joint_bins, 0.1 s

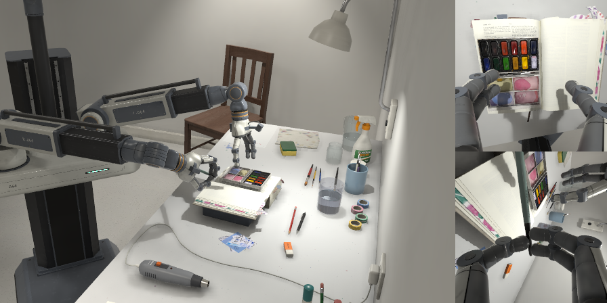R joints -40 94 204 53 -66 -75, 496 435 173, -13 84 -53, -18 50 84, 0, tips 0 -11 129, 12 6 130, -12 7 130. L joints 55 105 109 9 -95 73, 400 599 159, 22 4 -98, 58 -81 9, 92, tips 0 57 146, 12 -52 147, -12 -52 147. Torso joints 506. Camera 1662 -118 872, -80 41 -43, 44 90 3

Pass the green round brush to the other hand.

129 127 135 133 124 112 0 128 128 128 128 128 128 128 128 128 128 129 127 136 125 125 155 128 126 128 128 131 125 128 131 125 128
